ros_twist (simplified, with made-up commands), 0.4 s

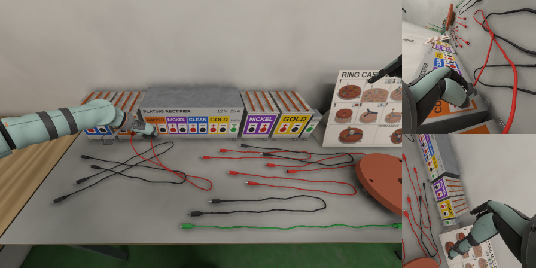R 470 -409 344, 11 -27 -96, 93 36 0, 61, tips 13 -11 103, 13 89 104, 5 37 63. L 615 202 51, 41 0 -91, 0 100 0, 0, tips 23 -44 85, 17 -38 88, 6 -36 54. Base. Head 0 34. Camera 183 0 507, 70 0 -72, 0 -100 0

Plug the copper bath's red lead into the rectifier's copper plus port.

right_twist: {linear: {x: -0.002, y: -0.001, z: 0.000}, angular: {x: 0.00, y: 0.00, z: 0.00}}
right_gripper: {position: 0.060}
right_thumb: {thumb_x: 0.000, thumb_y: 0.000, thumb_z: 0.000}
right_index: {index_x: 0.000, index_y: 0.000, index_z: 0.000}
right_middle: {middle_x: 0.000, middle_y: 0.000, middle_z: 0.000}
left_twist: {linear: {x: 0.018, y: 0.000, z: -0.004}, angular: {x: 0.00, y: 0.00, z: 0.00}}
left_gripper: {position: 0.000}
left_thumb: {thumb_x: 0.000, thumb_y: 0.000, thumb_z: 0.026}
left_index: {index_x: 0.002, index_y: 0.005, index_z: -0.005}
left_middle: {middle_x: 0.000, middle_y: -0.002, middle_z: -0.004}
cmd_vel: {linear: {x: 0.000, y: 0.000}, angular: {z: 0.000}}
head: {pan: 0.00, tilt: 0.00}
